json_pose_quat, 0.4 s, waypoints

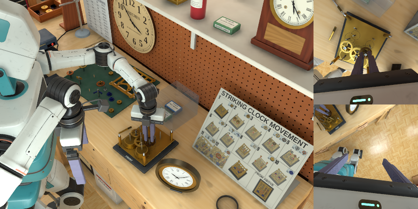R 302 -265 412, 0 0 -100, 0 -100 0, 128. L 510 62 89, 0 0 -100, 95 -30 0, 15. Base. Camera 465 -866 1199, 6 71 -70, 100 -10 -1
{"right": {"position": [0.302, -0.265, 0.412], "rotation": [0.001, -1.000, 0.000, 0.000], "gripper": 0.128}, "left": {"position": [0.510, 0.062, 0.089], "rotation": [0.000, 0.806, 0.592, 0.000], "gripper": 0.015}, "base": [0.000, 0.000, 0.000]}

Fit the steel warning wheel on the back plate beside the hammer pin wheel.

{"right": {"position": [0.301, -0.265, 0.412]}, "left": {"position": [0.504, 0.084, 0.158], "gripper": 0.025}}
